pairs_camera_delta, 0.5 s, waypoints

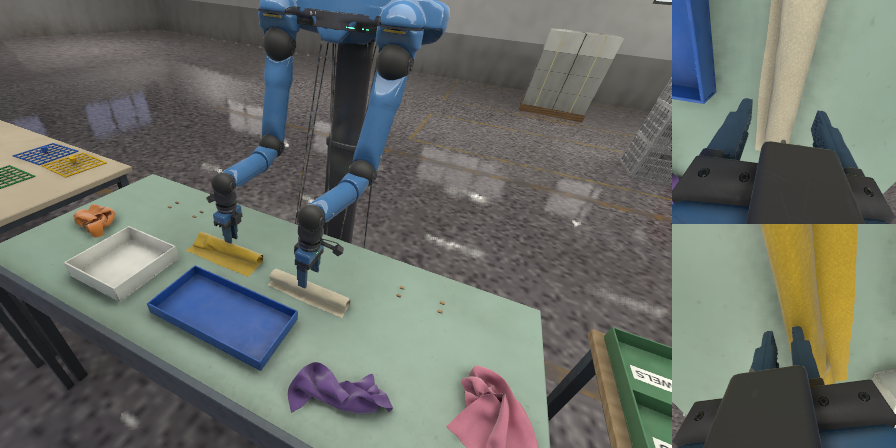R -388 49 1204, -8 81 58, -43 50 -76, 20. L -86 164 1035, -8 81 58, 43 -50 75, 70. Base. Camera 824, 8 -81 -58

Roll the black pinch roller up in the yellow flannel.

R: position x=-6 y=+9 z=-9 grip=-6 | L: position x=+0 y=+0 z=+0 | base forward=+0 left=+0 turn_left=+0.0
